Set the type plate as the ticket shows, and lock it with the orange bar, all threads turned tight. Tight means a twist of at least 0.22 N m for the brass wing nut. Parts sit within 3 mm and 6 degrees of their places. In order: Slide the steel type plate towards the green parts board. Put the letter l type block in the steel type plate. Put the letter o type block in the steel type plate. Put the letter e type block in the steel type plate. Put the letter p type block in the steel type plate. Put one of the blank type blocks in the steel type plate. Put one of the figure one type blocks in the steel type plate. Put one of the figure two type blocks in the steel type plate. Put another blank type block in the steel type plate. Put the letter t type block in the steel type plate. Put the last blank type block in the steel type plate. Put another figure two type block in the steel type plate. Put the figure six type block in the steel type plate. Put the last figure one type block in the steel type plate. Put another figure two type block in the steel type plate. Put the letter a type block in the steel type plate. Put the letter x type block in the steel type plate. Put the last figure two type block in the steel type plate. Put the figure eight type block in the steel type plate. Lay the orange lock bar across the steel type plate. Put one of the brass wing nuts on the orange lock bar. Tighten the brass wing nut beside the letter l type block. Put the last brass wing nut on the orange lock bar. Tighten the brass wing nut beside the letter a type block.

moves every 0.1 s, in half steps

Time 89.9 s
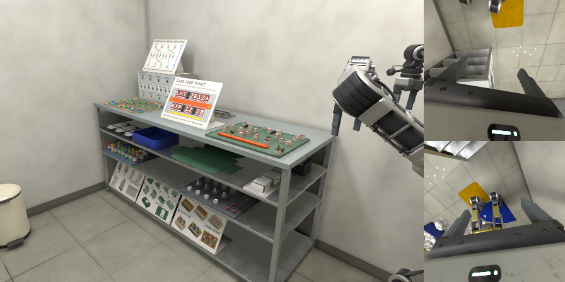C520 R689557509500600500586500550110e759516498 L615567467500600500414500449110e583524403

hold
R500496500 L500496500
R500488500e500488500 L500488500e500488500
R500474500e500472500 L500474500e500472500
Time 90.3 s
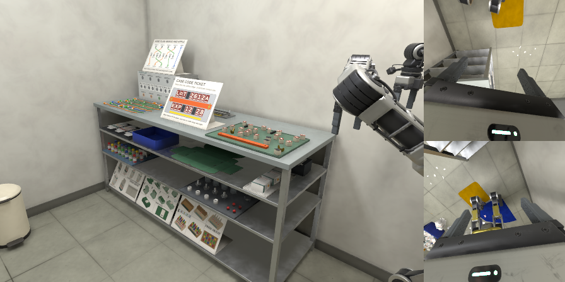C520 R688555509500600500586500551110e759515498 L615565467500600500414500449110e583523403

R500462500e500460500 L500462500e500460500
R500452500e500456500 L500452500e500456500
R500446500e498454499 L500446500e502454501
R500450500e498456499 L500450500e502454501
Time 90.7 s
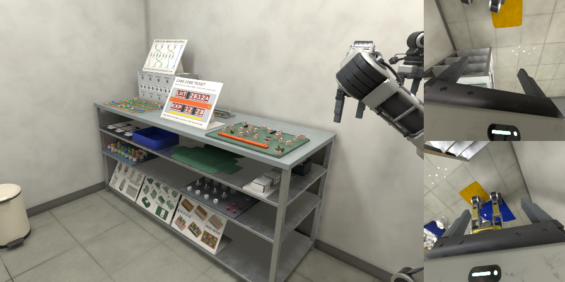C520 R689544509500600500586500550110e758506498 L615555467500600500414500449110e583514403

R500456500e500458500 L500456500e500458500
R500458500e500458500 L500458500e500458500
R500458500e500458500 L500458500e500458500
R500458500e500458500 L500458500e500458500
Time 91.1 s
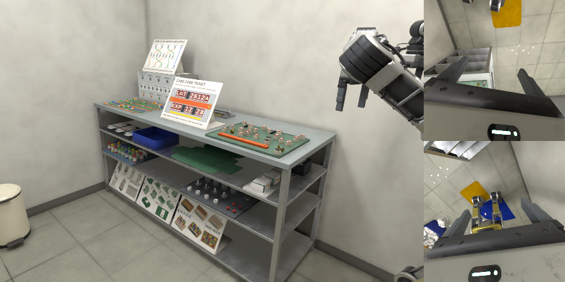C520 R689535509500600500586500551110e758497498 L615546467500600500414500449110e583505403

R500460500e500458500 L500460500e500458500
R500460500e500458500 L500460500e500458500
R500458500e500458500 L500458500e500458500
R500458500e500458500 L500458500e500458500
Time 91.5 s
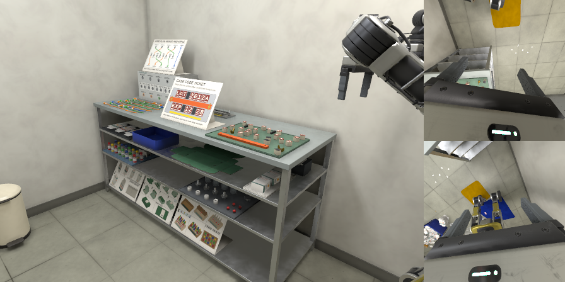C520 R689526509500600500586500550110e758488498 L615537467500600500414500449110e583496403

R500460500e500458500 L500460500e500458500
R500460500e500458500 L500460500e500458500
R500464500e502460501 L500464500e498460499
R500474500e503466502 L500474500e497466501
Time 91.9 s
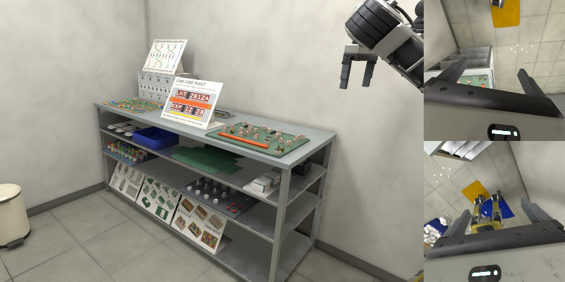C520 R689518509500600500586500551110e758479498 L615528467500600500414500449110e583487403

hold
R500498500
hold
hold
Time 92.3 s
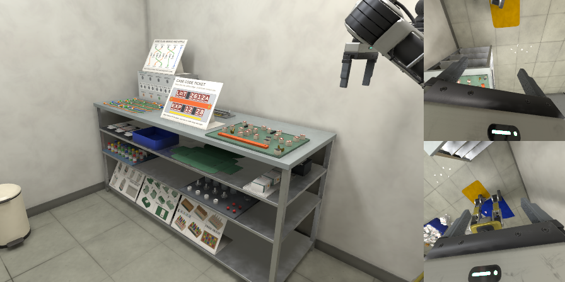C520 R688517509500600500586500550110e759476498 L615528467500600500414500449110e583485403

hold
hold
B500500506
B500500518
B500500532
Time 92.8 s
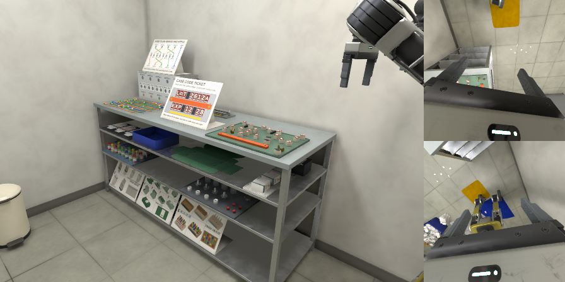C520 R686517509500600500585500552110e757476499 L614528465500600500415500448110e583485401

B500500546
R498500499 L498500499 B500500557
L500500497 B500500566
R498500499 B500500571
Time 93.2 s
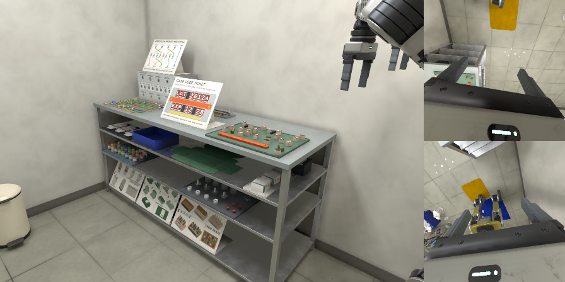C520 R670517506500600500576500565110e741476508 L606528450500600500424500435110e586485382

B500500574
L499498499 B500500573
B500500568
B500500561
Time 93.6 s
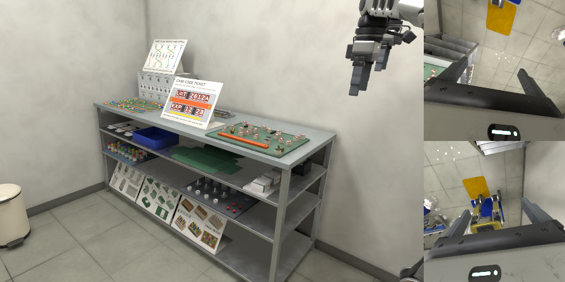C520 R650517497500600500560500580110e718476515 L598528429500600500440500420110e594485358

L501500502 B500500551
B500500539
B500500525
R501500502 L501500502
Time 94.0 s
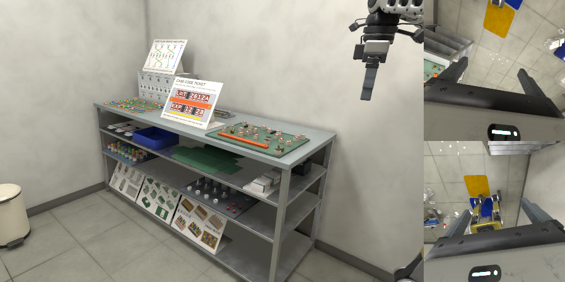C520 R639517491500600500549500587110e705476517 L597528417500600500451500413110e601485346

L500500504 B503500503
B507500505
L498500501 B513500511
B518500516
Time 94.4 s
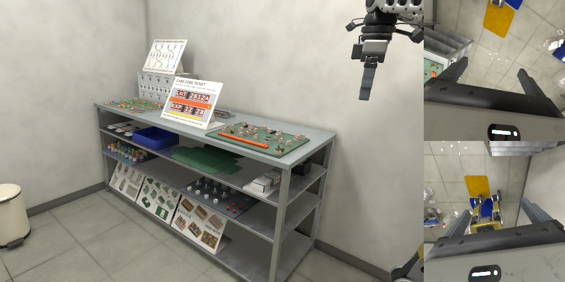C520 R636517491500600500548500588110e701476518 L594528417500600500452500412110e599485346

B523501520
B528501524
B533501528
B538501532
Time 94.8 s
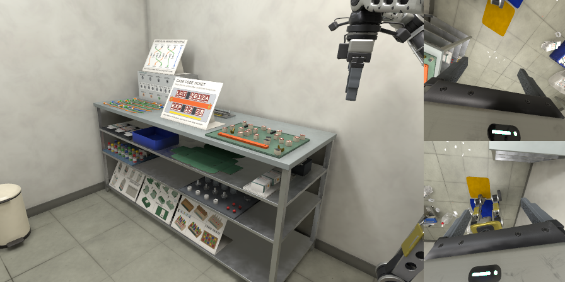C520 R620517492500600500542500591110e683476524 L584528415500600500458500409110e594485345

B542501535
B547501539
B551502543
B554503546
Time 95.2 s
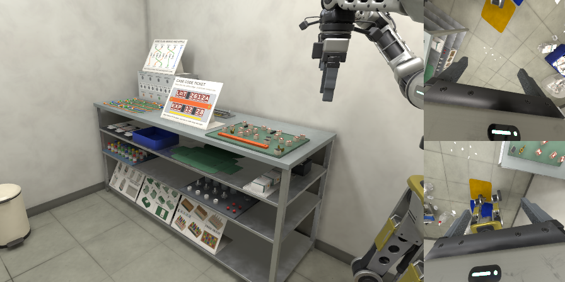C520 R593517491500600500531500595110e652476530 L566528411500600500469500405110e584485342

R497500499 B558503549
L499500498 B561503552
B564503555
L500502498 B567503556
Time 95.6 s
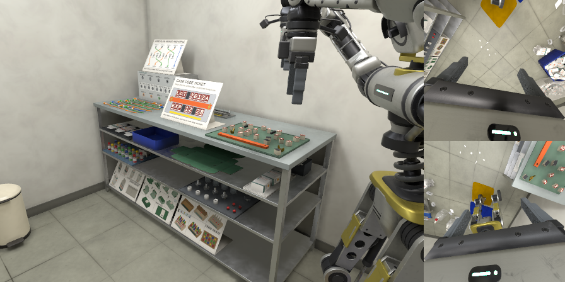C520 R557517485500600500516500599110e610476532 L543528402500600500484500401110e572485336

B569503558
B571504560
B573505562
B574505563
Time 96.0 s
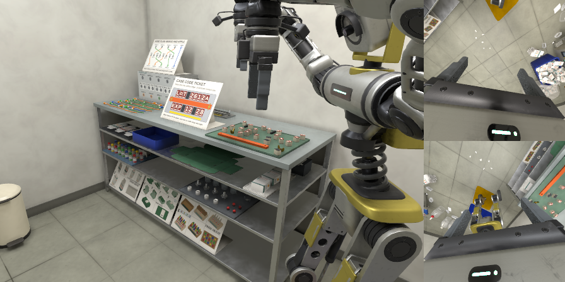C520 R518517472500600500498500600110e561476527 L519528387500600500502500400110e559485328

B574504563
R500500498 B575504564
B576504564
B575504564
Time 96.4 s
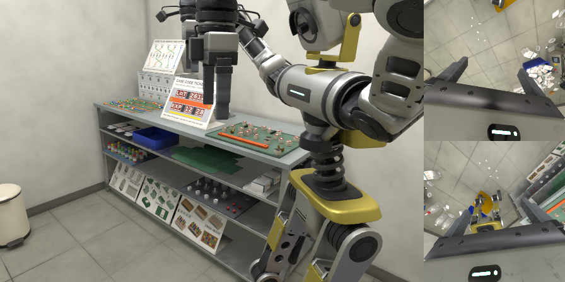C520 R480517450500600500479500598110e511476513 L497528367500600500521500402110e547485316

B574504563
B574505562
B573504561
B571504560
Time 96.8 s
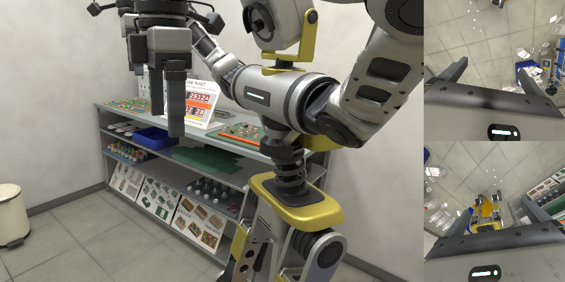C520 R447517421500600500461500592110e466476489 L479528343500600500539500408110e538485303

B568504558
B566504556
B563503554
B560502551
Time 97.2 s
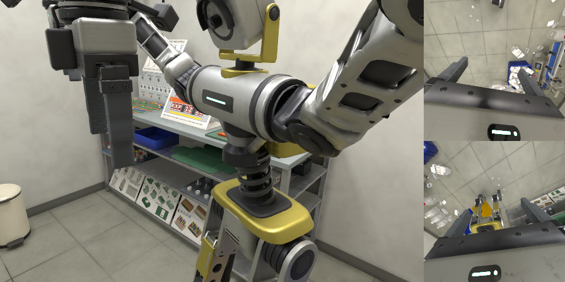C520 R422517390500600500446500584110e430476461 L467528319500600500554500416110e532485289

B557502548
B553502545
B549502542
B545502539
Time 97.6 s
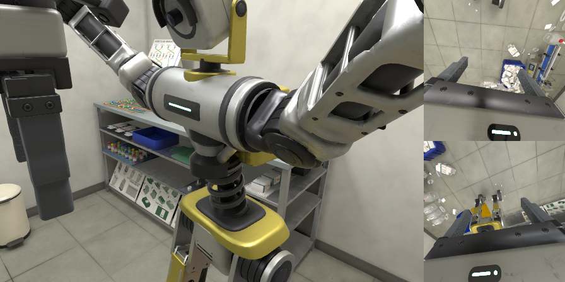C520 R406517363500600500435500576110e404476434 L461528298500600500565500424110e529485278

B541502535
B537501531
R500500503 B532500527
L499498501 B527500522
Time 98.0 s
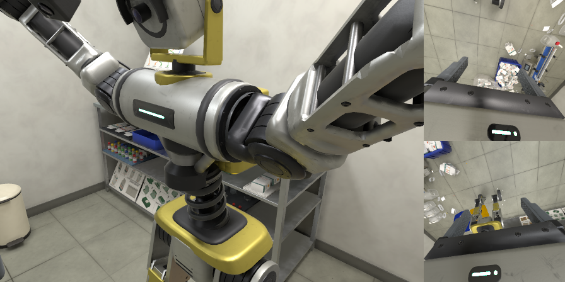C520 R398517344500600500429500570110e389476413 L458528285500600500571500430110e528485270

B521501518
B516501514
L501500501 B511500510
B506499505
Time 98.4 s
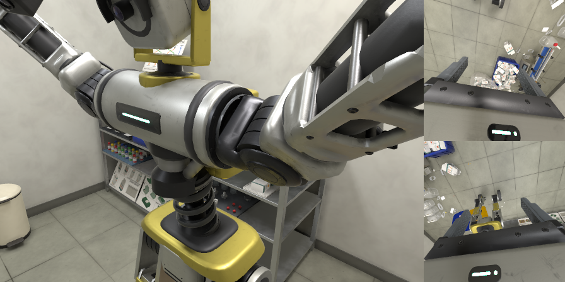C520 R394517333500600500425500566110e382476403 L457528276500600500575500434110e528485266

B501500503
B496500507
B490500516
B485500525
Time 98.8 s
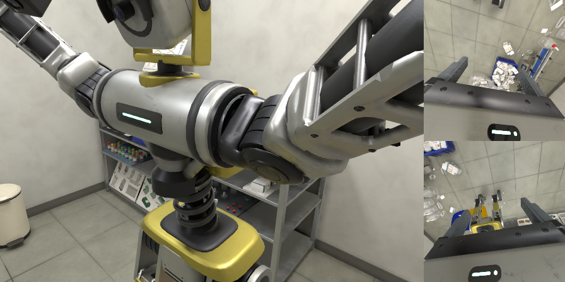C520 R395517332500600500424500565110e382476402 L459528277500600500576500435110e531485268

B481499533
R503498500 L503500500 B476499540
B472499548
B468499555
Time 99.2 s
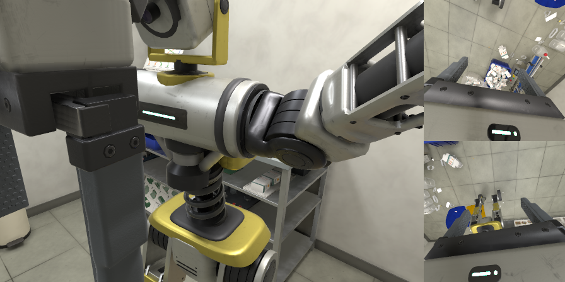C520 R405517330500600500418500557110e386476397 L475528281500600500583500444110e549485282

B464498561
R500500500 B460497566
L501498502 B458497571
B456497576
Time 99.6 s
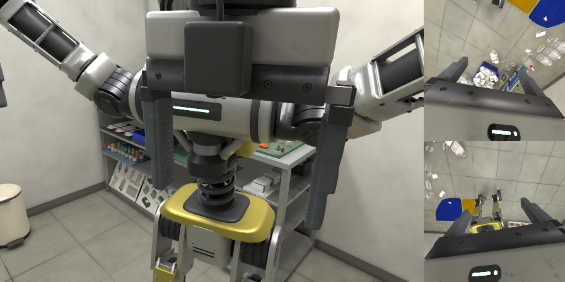C520 R424517328500600500408500540110e393476390 L502528294500600500592500460110e575485309

B453497579
B452496581
R501500502 B451496583
L500500502 B451496584
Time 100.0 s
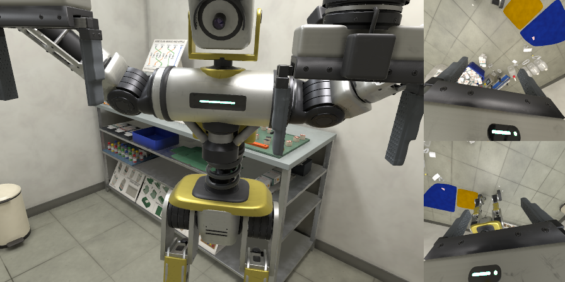C520 R451517332500600500401500514110e403476384 L535528320500600500599500486110e600485350

B451496584
L500500500 B451496582
B452497580
B454497578
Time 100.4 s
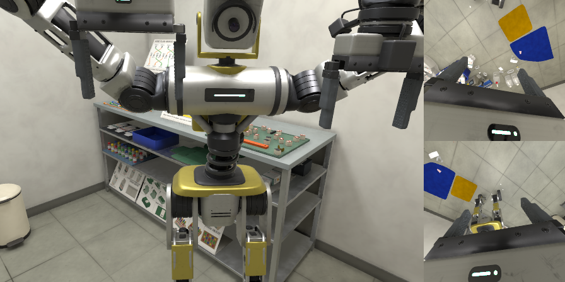C520 R474517342500600500401500489110e415476381 L558528351500600500599500511110e614485396

B457497574
B459497570
B462498564
R498500499 B465498559
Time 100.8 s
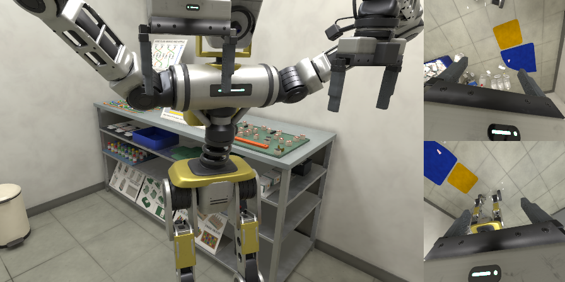C520 R491517355500600500405500469110e425476380 L572528381500600500595500531110e616485437

B469498552
L499500497 B473499545
B478500537
R498500499 B483500530
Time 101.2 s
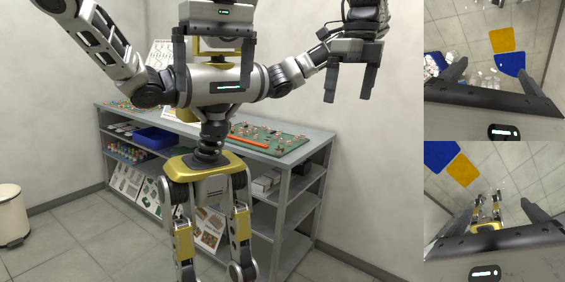C520 R500517366500600500410500456110e431476381 L577528403500600500590500544110e613485464

B488499522
B492500513
L497500496
hold
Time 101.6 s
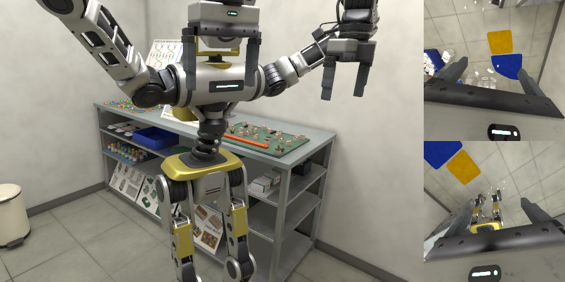C520 R503517369500600500412500452110e433476382 L578528409500600500588500548110e612485472

hold
hold
hold
hold
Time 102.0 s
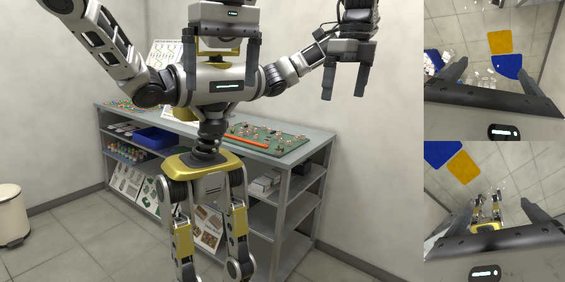C520 R503517369500600500412500452110e433476381 L578528409500600500588500548110e612485471

hold
hold
B498500501
B491500504
B481500508
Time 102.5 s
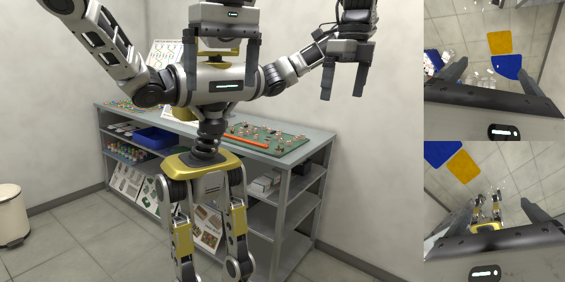C520 R503517370500600500413500451110e433476382 L577528411500600500587500549110e611485473

B471500513
B462499517
B455499520
B448499523
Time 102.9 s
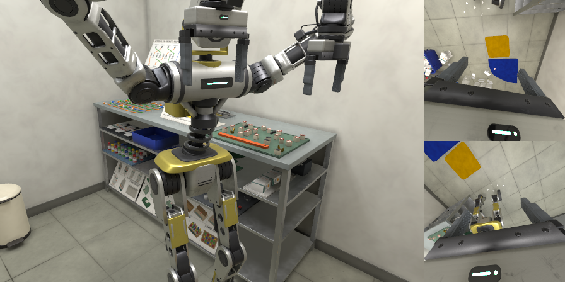C520 R499517386500600500415500447110e430476393 L571528430500600500585500553110e603485492

B442499526
B437498529
B433498530
R500500500 B431498531
